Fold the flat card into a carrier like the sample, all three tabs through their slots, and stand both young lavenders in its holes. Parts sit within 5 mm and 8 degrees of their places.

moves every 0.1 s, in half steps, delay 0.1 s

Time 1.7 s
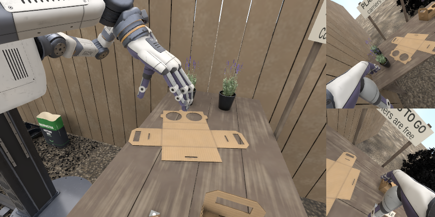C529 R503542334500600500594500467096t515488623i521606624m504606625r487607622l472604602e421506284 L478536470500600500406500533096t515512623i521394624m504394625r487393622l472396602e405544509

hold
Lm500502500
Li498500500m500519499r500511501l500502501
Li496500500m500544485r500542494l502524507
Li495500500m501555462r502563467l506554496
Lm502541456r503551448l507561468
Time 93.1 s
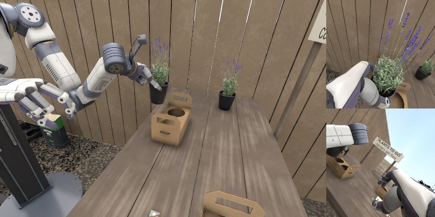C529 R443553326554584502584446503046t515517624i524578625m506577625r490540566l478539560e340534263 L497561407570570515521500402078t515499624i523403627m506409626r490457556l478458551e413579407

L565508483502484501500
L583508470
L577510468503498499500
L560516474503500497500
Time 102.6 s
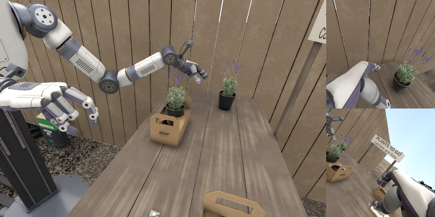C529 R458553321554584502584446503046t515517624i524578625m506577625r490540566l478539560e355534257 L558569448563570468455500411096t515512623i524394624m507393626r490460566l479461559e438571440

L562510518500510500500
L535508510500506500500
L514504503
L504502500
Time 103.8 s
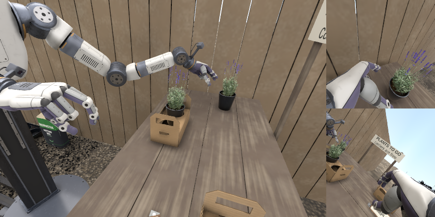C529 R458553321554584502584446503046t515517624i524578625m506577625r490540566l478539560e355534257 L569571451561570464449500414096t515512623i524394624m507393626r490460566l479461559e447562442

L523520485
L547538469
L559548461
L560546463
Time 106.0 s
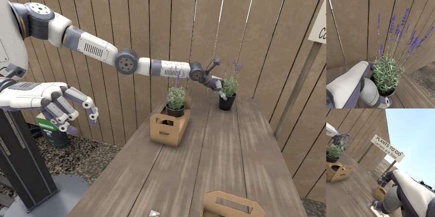C529 R458553321554584502584446503046t515517624i524578625m506577625r490540566l478539560e355534257 L588586440561570464449500414079t515498624i524402625m506405625r490460566l479461559e464542429

Lt500494500i500503500m500502500
Lt500487500i500506501m500504500r500500498l500500498
Lt501481500i500508501m500507500r500500497
Li499508501m500508500l501500497
Lt501482500i499510501m500510500r500500497
L500498500r500500497l501499498
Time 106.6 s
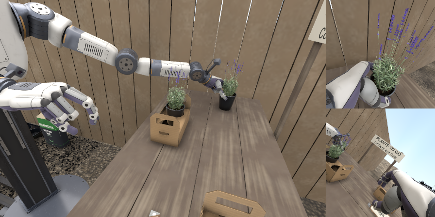C529 R458553321554584502584446503046t515517624i524578625m506577625r490540566l478539560e355534257 L588586440561570464449500414076t515496624i524404625m506406625r490460562l479461557e464542429

L500494500l501500498
L498484499r500500497l500500498
L494456500
L485430500i500509501r500499497l500500498
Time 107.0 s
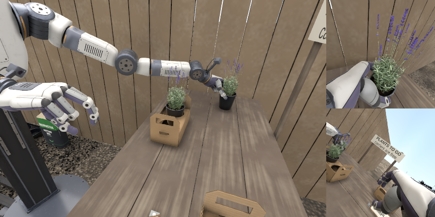C529 R458553321554584502584446503046t515517624i524578625m506577625r490540566l478539560e355534257 L588584440561571464449500414076t514496624i524404625m506406625r491460559l479460554e463543429

L467422502
L450430502t502481500l500499498
L441436502r499499499
L441440502
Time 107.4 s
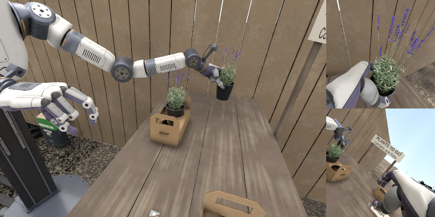C529 R458553321554584502584446504046t515517624i524578625m506577625r490540566l478539560e355534257 L580570440561571464450500414076t514496624i524404625m506406625r491459557l479460552e458552431

L461460502
Lt503482499i499509501r500499499l500499499
hold
hold
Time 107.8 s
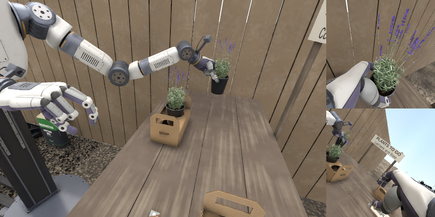C529 R458553321554584502584446503046t515517624i524578625m506577625r490540566l478539560e355534257 L574563440561570464450500414076t515496624i524404625m506406625r490458556l478459551e453558434

hold
hold
L499494502
L499494502
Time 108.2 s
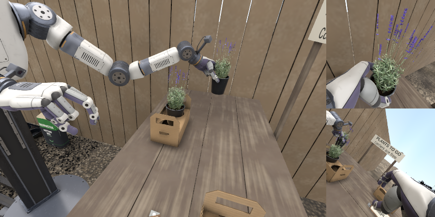C529 R458553321554584502584446503046t515517624i524578625m506577625r490540566l478539560e355534257 L574563440561570464449500414076t515496624i523404625m506406625r490458556l478458551e453558434

hold
hold
hold
B496499500
B484495500
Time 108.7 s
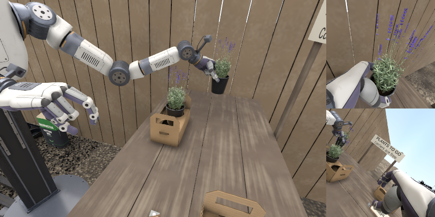C529 R458553321554584502584446503046t515517624i524578625m506577625r490540566l478539560e355534257 L574563440561570464450500414076t515496624i523404625m506406625r490458556l478458551e453558434

L497496501 B469490500
B457486500
Lt500482499r500499500 B451484500
B453485500
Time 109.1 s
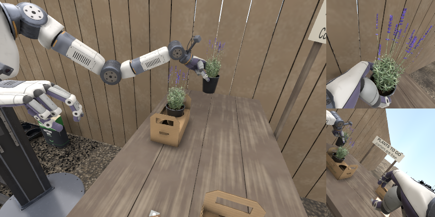C529 R444553326554584502584446504046t515517624i524578625m506577625r490540566l478539560e344534261 L560563445561571464449500414076t515496624i523404625m506406625r490458556l478458551e442558438

B462488500
B476493500
hold
Lt503482500
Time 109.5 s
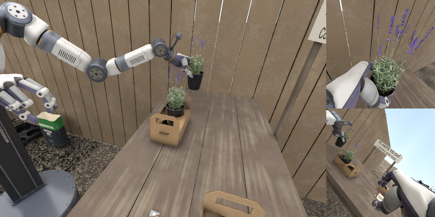C529 R429552332555584502584445504046t515517624i524578625m506577625r490540566l478539560e327534267 L544562451562570464450500414076t514496624i523404625m506406625r490457556l478458551e425558444

hold
hold
hold
hold
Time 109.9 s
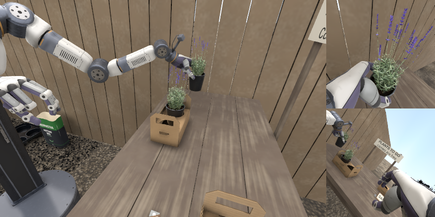C529 R430553331554584502584446503046t515517624i524578625m506577625r490540566l478539560e327534267 L546563450561570464449500414076t515496624i523404625m506406625r490457556l478458551e425558444

hold
hold
hold
hold
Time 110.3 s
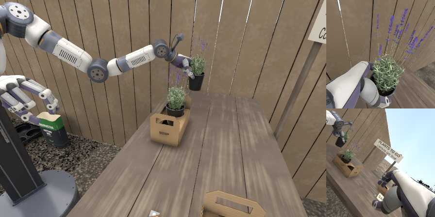C529 R430553331554584502584446503046t515517624i524578625m506577625r490540566l478539560e327534267 L546563450561570464449500414076t515496624i523404625m506406625r490457556l478458551e425558444

L460496486
L426496470499504497500
L408498461
L407496463501504498500
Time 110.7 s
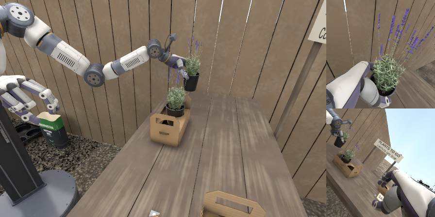C529 R430553331554584502584446504046t515517624i524578625m506577625r490540566l478539560e327534267 L536563447561570463448500414076t515496624i523404625m506406625r490457556l478458551e420564444

L407498463501504498500
L409498464499504497500
L410498462498504499500e437542501
L410498462498504499500e439536502
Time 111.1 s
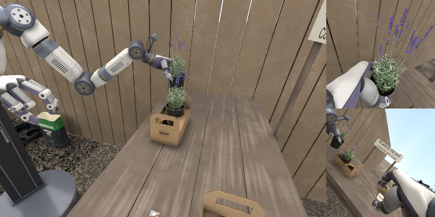C529 R430553331554584502584446504046t515517624i524578625m506577625r490540566l478539560e327534267 L515562438562568461446501416076t515496624i523404625m506406625r490457556l478458551e403577444

L413498453500506500500e440534493
L419498444501506498500e446530485
L432500432499506497500e456524476
L441502421e462520466
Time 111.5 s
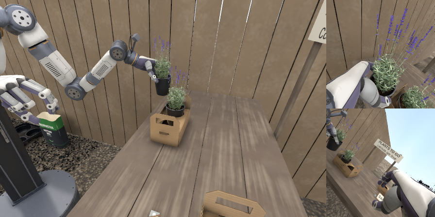C529 R430553331554584502584446503046t515517624i524578625m506577625r490540566l478539560e327534267 L500562429562568460444502417076t515496624i523404625m506406625r490457556l478458551e395582442

L452500414498504499500e471516458
L458500410499504497500e476512458
L463500410499506497500e485508477
L463502410499506497500e491504490
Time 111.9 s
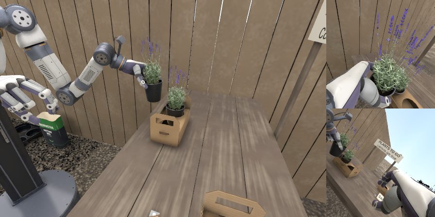C529 R430553331554584502584446503046t515517624i524578625m506577625r490540566l478539560e327534267 L491562411562566457442502419076t515496624i523404625m506406625r490457556l478458551e388586434

L467502409498504495500e500500500
L479502412495504491500t501481499i500509501m500509499e503498499
L509504422492504482500e501500492
L541506439487504473500e500502485
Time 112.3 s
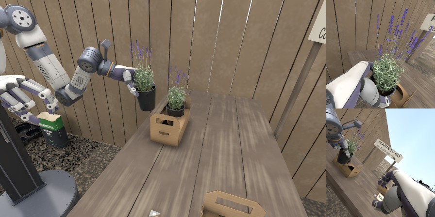C529 R430553331554584502584446503046t515517624i524578625m506577625r490540566l478539560e327534267 L485562392564562454440503420076t515496624i524404625m506406625r490457556l478458551e387586433

L560514457485504473500e501500487
L564520474485502477500e505498493
L552526484490500483500e505496498
L536528491496500490500e510496508
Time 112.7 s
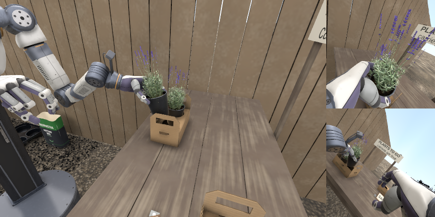C529 R430553331554584502584446503046t515517624i524578625m506577625r490540566l478539560e327534267 L498565383572545448439506421076t514496624i524404625m506406625r490457556l478458551e387586430

L521520495498500495500e509498510
L511510500499500497500
hold
L500500500
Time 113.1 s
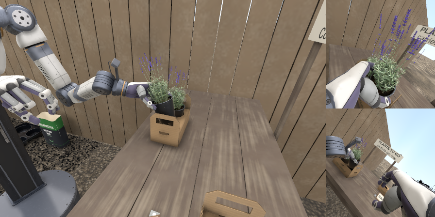C529 R430553331554584502584446503046t515517624i524578625m506577625r490540566l478539560e327534267 L502569382574542447439507421076t514496624i524404625m506406625r490457556l478458551e389585431

hold
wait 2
L500508500
L501520498
L503526499
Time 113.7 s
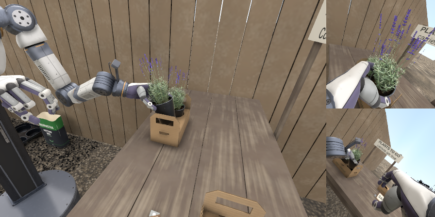C529 R430553331554584502584446503046t515517624i524578625m506577625r490540566l478539560e327534267 L502571382574542447439507421076t514496624i524404625m506406625r490457556l478458551e389585431

L505528498
L510526497500500504500t503482500i499509501m500509500
L512524496503500510500
L515518495507500516500
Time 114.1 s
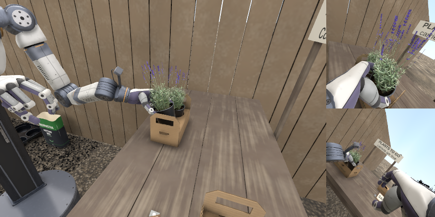C529 R430553331554584502584446503046t515517624i524578625m506577625r490540566l478539560e327534267 L503576381573544447439506421076t515496624i523404625m506406625r490457556l478458551e388586430

L516514493509500521500
L516512493510498523500
L511510494509500521500e535484488
L506506496506500513500
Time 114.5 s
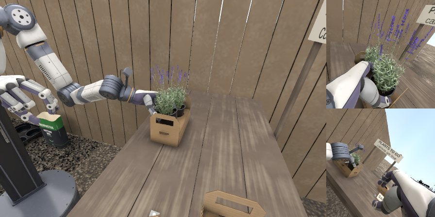C529 R430553331554584502584446503046t515517624i524578625m506577625r490540566l478539560e327534267 L507581380565559451439502421076t515496624i523404625m506406625r490457556l478458551e395583427

hold
hold
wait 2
L500500500
L502502501
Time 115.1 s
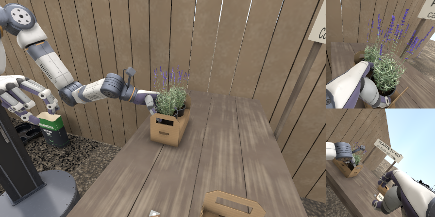C529 R430553331554584502584446503046t515517624i524578625m506577625r490540566l478539560e327534267 L507581380564560452439501421076t515496624i523404625m506406625r490457556l478458551e396582427

hold
hold
hold
Lt500491500i500504501m500504500
L501500503t500499500i499500500m500501500
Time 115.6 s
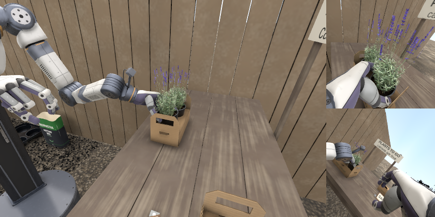C529 R430553331554584502584446503046t515517624i524578625m506577625r490540566l478539560e327534267 L507581380564560452439502421076t515496624i523404625m506406625r490457556l478458551e396582427

L500500504t500502500i500498500m500498500
L500498506t501504500i500496500m500496500
L498498506i500496500m500495500
L493496506i501500500
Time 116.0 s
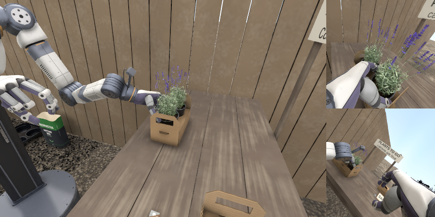C529 R430553331554584502584446503046t515517624i524578625m506577625r490540566l478539560e327534267 L507581381564560452439501421083t515500624i523401625m506404625r490457556l478458551e396582427

L487492510i500503500
L481488514m500497500
L474480518
L461470521
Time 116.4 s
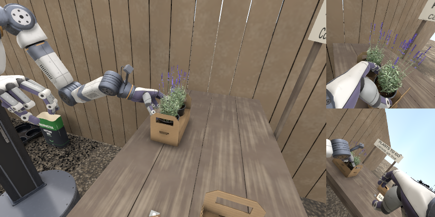C529 R430553331554584502584446503046t515517624i524578625m506577625r490540566l478539560e327534267 L504579383564560452439501421084t515501624i523403626m506402626r490457556l478458551e395583429

L441452530t500502500e476510529
L423442536t500503500m500502500r500500503l500501501e471510536
L413440541r500501504l501502505e464510537
L410448542r500502507l500502504e459510533
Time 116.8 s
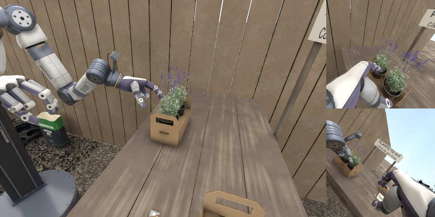C529 R430553331554584502584446504046t515517624i524578625m506577625r490540566l478539560e327534267 L491569389564560452439501421086t515503624i523403625m506401626r490457557l478459552e389585434

L411462540r500501504l500501503e453510533
L418476534r499500503l501501503e451510530
L442486522r500500502l501501503
L467494513r500500502
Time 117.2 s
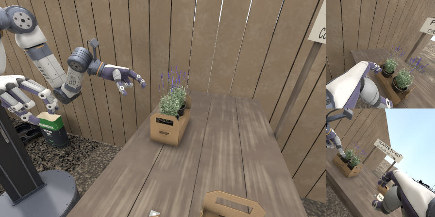C529 R430553331554584502584446504046t515517624i524578625m506577625r490540566l478539560e327534267 L472561398564560452439501421087t515504624i523403625m506402626r490458563l479461557e378588442

L488498504l500500502
L496500500r500501501
Lr500501501
hold
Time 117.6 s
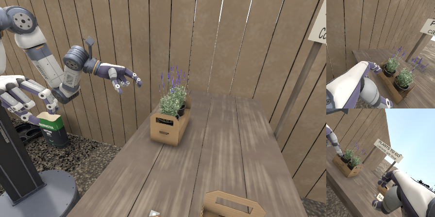C529 R430553331554584502584446503046t515517624i524578625m506577625r490540566l478539560e327534267 L471561398564560452439501421087t515504624i523403625m506402626r490459565l479461559e377588442

Lr500501501
hold
hold
hold
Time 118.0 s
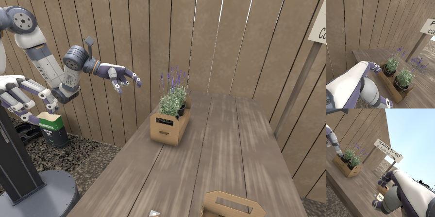C529 R430553331554584502584446503046t515517624i524578625m506577625r490540566l478539560e327534267 L470561398564560452439501421087t515504624i523403625m506402626r490460566l479461559e377588442

hold
hold
hold
hold
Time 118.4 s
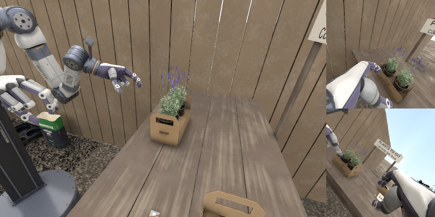C529 R430553331554584502584446503046t515517624i524578625m506577625r490540566l478539560e327534267 L470561398564560452439501421087t515504624i523403625m506402626r490460566l479461559e377588442

done
